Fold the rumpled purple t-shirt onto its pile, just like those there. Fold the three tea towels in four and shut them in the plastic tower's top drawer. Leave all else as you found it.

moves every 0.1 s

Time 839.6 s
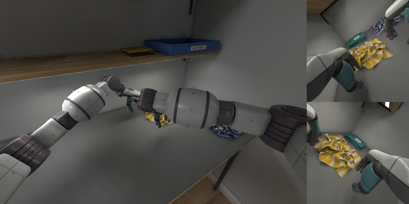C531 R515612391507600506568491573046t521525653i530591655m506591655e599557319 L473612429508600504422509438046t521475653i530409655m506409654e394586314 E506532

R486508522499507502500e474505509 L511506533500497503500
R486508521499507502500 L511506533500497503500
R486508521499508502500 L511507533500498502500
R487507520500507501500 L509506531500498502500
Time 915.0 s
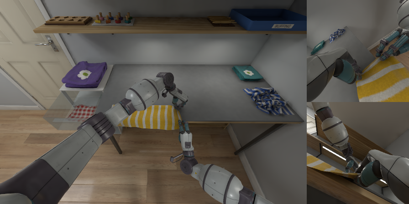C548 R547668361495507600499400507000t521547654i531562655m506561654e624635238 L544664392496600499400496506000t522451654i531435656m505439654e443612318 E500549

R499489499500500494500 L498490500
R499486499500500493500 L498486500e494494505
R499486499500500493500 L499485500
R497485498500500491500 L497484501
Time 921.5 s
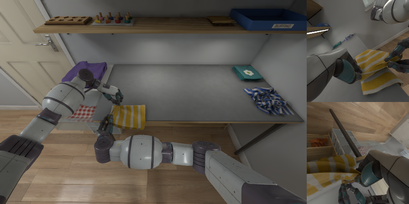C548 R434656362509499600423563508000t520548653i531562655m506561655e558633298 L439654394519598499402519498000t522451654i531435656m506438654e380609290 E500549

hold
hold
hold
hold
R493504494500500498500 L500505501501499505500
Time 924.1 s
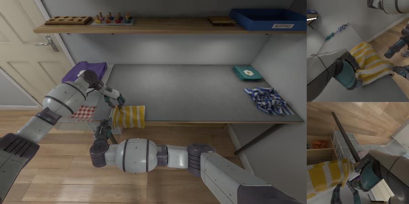C548 R429662359509499600426567507029t522533653i530582655m506582654e553634296 L435661393500600500400500498029t522467653i530418655m506417655e378607290 E500549

hold
hold
R499501496 L497500500500500501500
R498501492 L494500500500500502500
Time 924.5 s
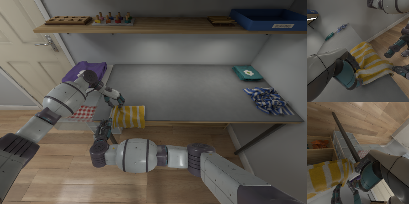C549 R429662358509499600426567507029t522533653i530582655m506582654e553634295 L435661393500600500400500498029t522467653i530418655m506417655e377606290 E500549

R498501490 L492500500500500503500
R498500490 L492500501500500503500
R499501491 L492500501500500503500
R499501491 L492500501500500503500
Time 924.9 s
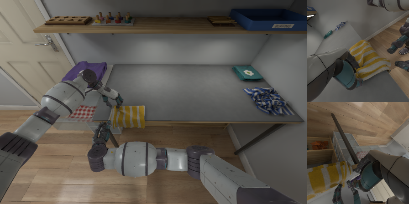C548 R428662354509499600426566507029t522533653i530582655m506582654e552636294 L431661393496600500400496498029t522467653i530418655m506417655e376605291 E500549

R499501490 L492499500
R499500489 L491498500500500502500
R500500489e499501499 L490499500500500502500
R500500490 L491499500500500502500
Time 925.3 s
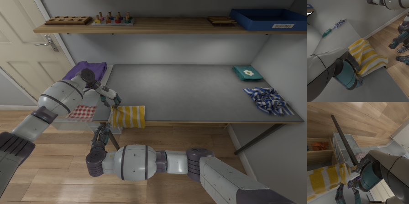C548 R428662349509499600426566507029t522533653i530582655m506582654e552637292 L427660393493600500400493498029t522467653i530418655m506417655e375604290 E500549

R500501490 L491499500500500502500
R501501490 L491498501
R502500492500500501500 L493494500500499500500
R504499495500500504500 L495489499500497499500
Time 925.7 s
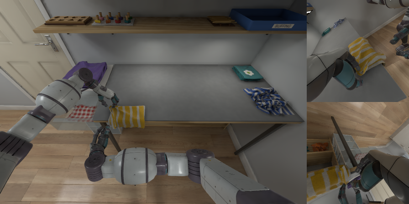C548 R429662345509499600425566507029t522533653i530582655m506582654e553638291 L424659393491600500400491498029t522467653i530418655m506417655e374603290 E500549

R506498496500500505500 L496486499500496499500
R506498495500500505500 L496486499500497499500
R506498495501500505500 L496487499500497498500
R506499496501500505500 L496487499500497498500
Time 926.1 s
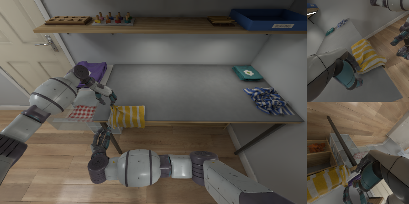C548 R431662343509500600420560507029t522533653i530582655m506582654e557639289 L422653392493600500401493493029t522467653i530418655m506417655e371601288 E500549

R506499496500500505500 L496487499500496498500
R505498496500500505500 L496487499500497499500
R503499497 L497493499499498499500
L499497500
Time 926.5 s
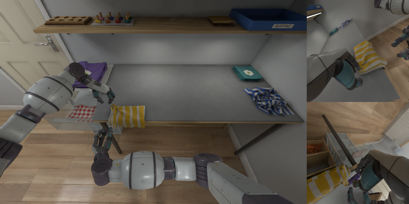C548 R433661342509500600417555507029t522533653i530582655m506582654e560640287 L420648392495600499401495488029t522467653i530418655m506417655e369600287 E500549

hold
hold
hold
L507502499500501501500
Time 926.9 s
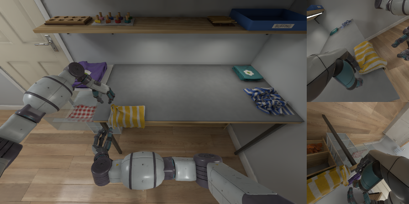C549 R433661342509500600417555507029t522533653i530582655m506582654e560640287 L421648392495600499401495488029t522467653i530418655m506417655e369600287 E500549

L513503498500502502500
L516504498500503502500
L515503499500503502500
L515503499500503502500
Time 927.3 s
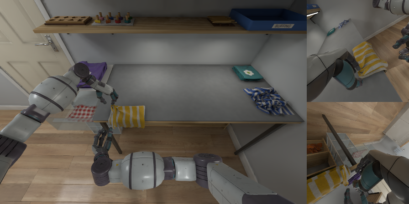C548 R433661342509500600417555507029t522533653i530582655m506582654e560640287 L426650391492600499401492492029t522467653i530418655m506417655e371601288 E500549

L515503498500503502500
L515503498500502502500
L515503498500502502500
L516503498500503501500
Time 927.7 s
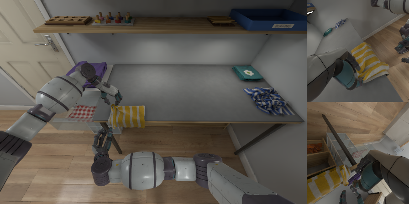C548 R433661342509500600417555507029t522533653i530582655m506582654e560640287 L433651391489599499401489495029t522467653i530418655m506417655e374602291 E500549

L515504498500503501500
L511508499
L505511500
L503512500
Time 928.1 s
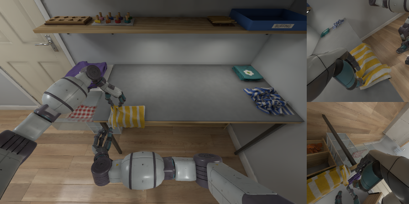C548 R433661342509500600417555507029t522533653i530582655m506582654e560640287 L437654390488599499401488498029t522467653i530418655m506417655e376604292 E500549

R500500500 L503512500
L503512500
L502512500
L496508501
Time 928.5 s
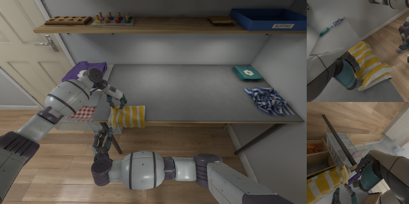C548 R433661342509500600417555507029t522533653i530582655m506582654e560640287 L438659390488599499401488498029t522467653i530418655m506417655e378606291 E500549

L488504501
L484501501
L484501501
L484501501e493494498
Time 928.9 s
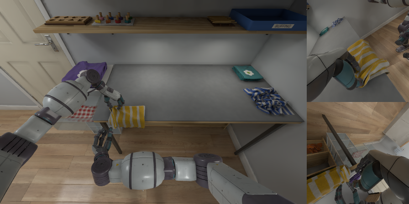C548 R433661342509500600417555507029t522533653i530582655m506582654e560640287 L433660391489599499401489498029t522467653i530418655m506417655e376605290 E500549

L484501501
L484500501
L485501501
L485500501
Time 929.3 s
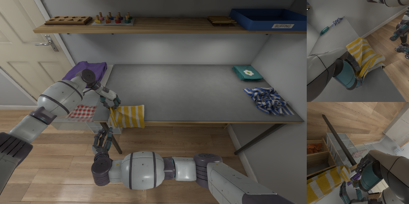C548 R433661342509500600417555507029t522533653i530582655m506582654e560640287 L426661391489599499401489498029t522467653i530417655m506417655e374603289 E500549

L484500501
L484500501
L485500501
L490494500500498500500i500501500
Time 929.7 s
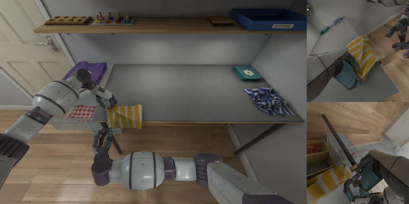C548 R433661342509500600417555507029t522533653i530582655m506582654e560640287 L419661391489599499401489498029t522467653i530417655m506417655e372602288 E500549

L494488499500496499500
L496484499500496499500
L497484499500496498500
L497485499500496498500
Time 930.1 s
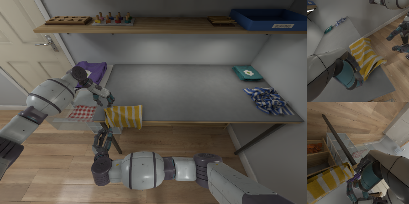C548 R433661342509500600417555507029t522533653i530582655m506582654e560640287 L417655391490600499401490492028t522467653i530418655m506417655e369601287 E500549

L496487498500496498500
L498491499500497499500
hold
hold
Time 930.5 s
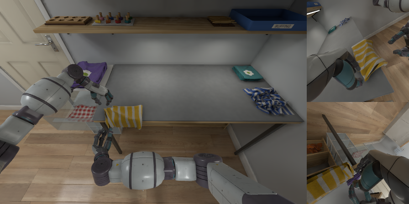C548 R433661342509500600417555507029t522533653i530582655m506582654e560640287 L417651391492600499401492488028t522467653i530418655m506417655e367600285 E500549

hold
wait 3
R501500500500500501500 L500500499500499500500t500501500i500499500
R504500499500500505500t500497500i500503500m500504500 L500497498500494499500t500504500i500495500m500496500
R508500498499501510500t500493500i500507500m500507500 L501495497501489499500t500507500i500492500m500493500
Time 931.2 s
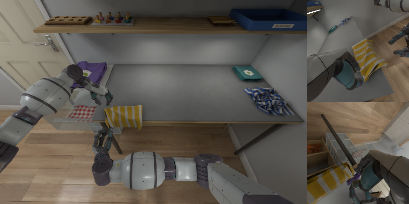C549 R434661342509501600415553507030t522533653i530583655m506583654e562640286 L417650390493600498401493485031t521468653i530417655m506416655e367600284 E500549

R510500497499501512500t500490500i500510500m500510500 L501493495501486499500t500510500i500490500m500490500
R510500497500500512500t500489500i500511500m500511500e518503493 L501493495501485498500t500511500i500489500m500489500
R510499498500500512500t500489500i500511500m500511500e518502494 L501493496501485498500t500511500i500489500m500489500
R510499498500500513500t500489500i500511500m500511500e518502491 L501494496501486498500t500511500i500489500m500489500
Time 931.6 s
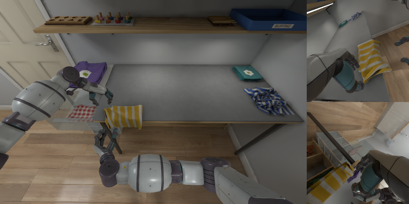C548 R438661341509504599407537507056t521520653i530596655m506596654e569642283 L417647388495600498407495464057t521480653i530403655m506403655e362600277 E500549

R510500498500500513500t500489500i500511500m500511500 L501494496501486498500t500511500i500489500m500489500
R510500498500500512500t500489500i500511500m500511500 L501494495501485498500t500511500i500489500m500489500
R510500498500500512500t500489500i500510500m500511500 L502494495501485498500t500511500i500490500m500489500
R509500497500500512500t500491500i500508500m500508500 L501493495501486498500t500511500i500490500m500490500
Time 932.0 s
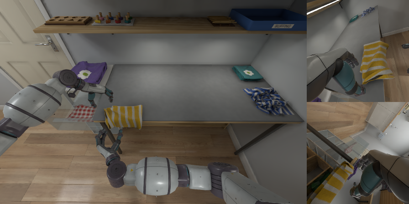C548 R442661340509507599402519507084t521507654i530611655m506611655e575643278 L418645387498600499417498444085t521494653i530389655m506389655e359600270 E500549

R510501498500500512500 L501494496501486498500t500508500i500493500m500493500e490495486
R510499498500500512500 L502495495501486499500
R512500498500500514500e516501490 L504496490502485499500
R513501498500500515500e517501490 L507499485503485498500
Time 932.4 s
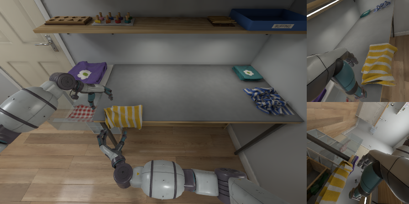C549 R446661339507509599400500507094t521501654i530615655m506615654e582644273 L419643384500600500431500428100t521502653i530382655m506382655e355598264 E500549

R514501499500500516500e517501489 L508499483504486498500
R515501499500500516500 L509499482504486498500
R515501499500500516500 L509499483504485498500
R515501499500500516500 L509499483504485498500
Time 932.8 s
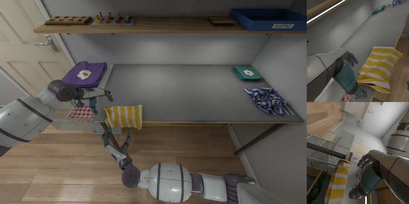C548 R453662339505512599403477507094t521501654i530615655m506615654e589644268 L423642377503600506448507415100t521502653i530382655m506382655e351599253 E500549

R514501499500500516500 L509499483503486498500
R514501500500500516500 L509500482503486498500
R514501500500500516500e511497498 L509499483504485498500
R515502499500500516500 L509500483505486498500
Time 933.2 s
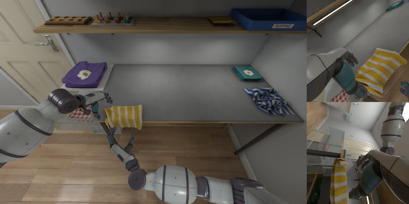C548 R458662338501514599411454507094t521501654i530615655m506615654e594644265 L427641370505599512468513406100t521502653i530382655m506382655e351602244 E500549

R513502500500499514500 L508503483508491497500
R509503500499499513500 L507506483512497497500
R508503500499499512500 L506508483515500497500
R508503500499499512500 L506509483516500496500
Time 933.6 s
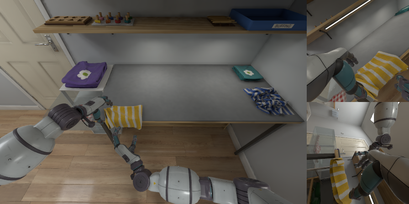C548 R463663338496515599422437507094t521501654i530615655m506615654e597643264 L430643363508596528477530407100t521502653i530382655m506382655e353608230 E500549

R509503501500499512500 L506509484515500496500
R509502501500500512500 L506509484515500496500
R508503501499500512500 L505510484516500496500
R508503500499499512500 L506510484516500496500
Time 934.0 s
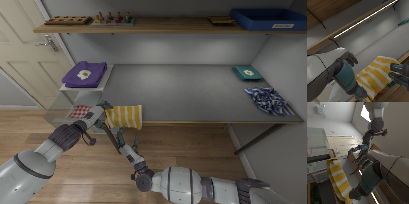C549 R466664338492516598435424507094t521501654i530615655m506615654e598642264 L433646357514586549479551416100t521502653i530382655m506382655e362617209 E500549

R508503500499499512500e501498503 L506510484516500497500
R508504501499499512500 L506510485516500497500
R508503501499499512500 L506511485515500496500
R508503500499499512500 L505512485515500496500
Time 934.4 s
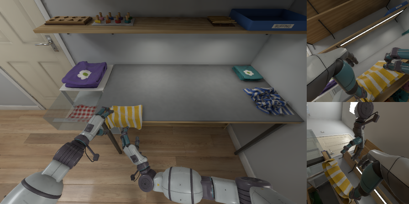C548 R470666338487516598450414507094t521501654i530615655m506615654e599642265 L436649351518572567482569430100t521502653i530382655m506382655e378627191 E500549

R507504501500500511500 L504515489515500496500
R505506502500500510500 L503519493515500496500
R503506503500500510500 L503521496514501496500
R503506503500500510500 L503522496514501496500
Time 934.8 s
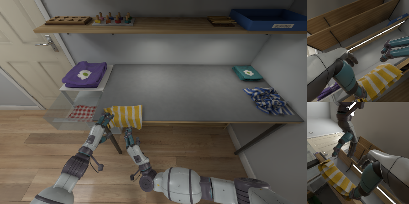C548 R472668339483514598464407507094t521501654i530615655m506615654e597643265 L438655348522555580486583447100t521502653i530382655m506382655e396635181 E500549

R503506502500501510500 L503522496514501495500
R503506501500500510500 L503521495514501495500
R503506502500500510500 L503520496514501496500
R503505502500500510500 L503520497514501496500
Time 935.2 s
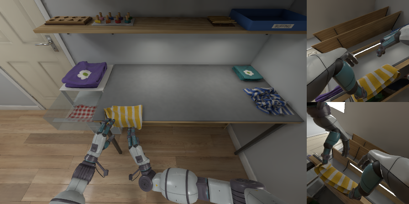C548 R473670340481511597478403507094t521501654i530615655m506615654e594644264 L439663346527535590491594466100t521502653i530382655m506382655e410641181 E500549

R503505502500500510500 L503521497514501496500
R504506502500500510500 L503521497513501496500
R503506502500500510500 L503521497513501496500
R503506502500500509500 L503519497513501496500
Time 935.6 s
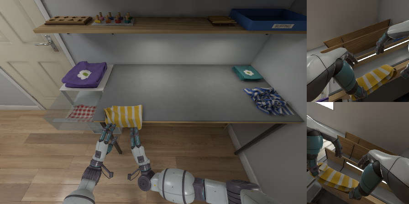C548 R474672341479508597493400507094t521501654i530615655m506615654e590646263 L440671344530515594496599486100t521502653i530382655m506382655e419647187 E500549

L502512499508501497500
R501501501500501502500
L499500501
L499500500
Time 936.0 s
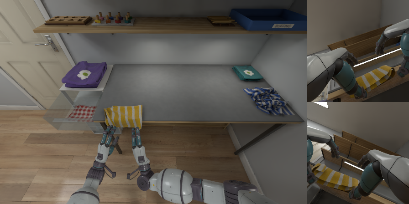C549 R475673341479507597499400507094t521501654i530615655m506615654e588647262 L441673344531507595498600493100t521502653i530382655m506382655e421649191 E500549

hold
hold
R500501506 L503500506
R500501512 L505501512
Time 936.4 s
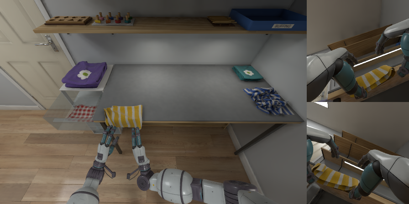C548 R475673342479507598498400507094t521501654i530615655m506615654e588647263 L441673345531507595498600493100t521502653i530382655m506382655e421649192 E500549

R500501515 L506501515
R500501516 L505502515
R500501516e497497512 L504501516
R500500517e497497512 L502500517
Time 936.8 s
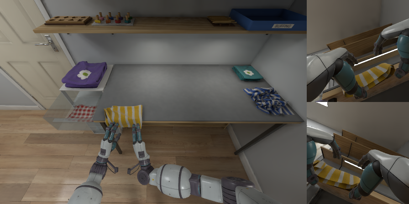C548 R475673348479507598499400507094t521501654i530615655m506615654e586646267 L443674351531507595498600493100t521502653i530382655m506382655e423651198 E500549

R500500518 L500501517
R500500519 L500500517
R501500519 L500500516
R500500518 L500499517
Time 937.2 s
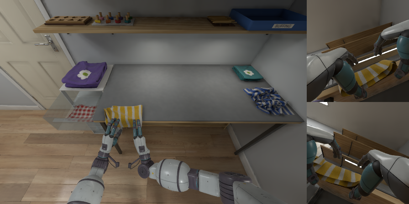C548 R475673356479507598498400507094t521501654i530615655m506615654e584645270 L444674358531507595498600493100t521502653i530382655m506382655e423652205 E500549

R500500518 L500501516
R500500518 L500500517
R500500518 L500500517
R500500518 L500500517
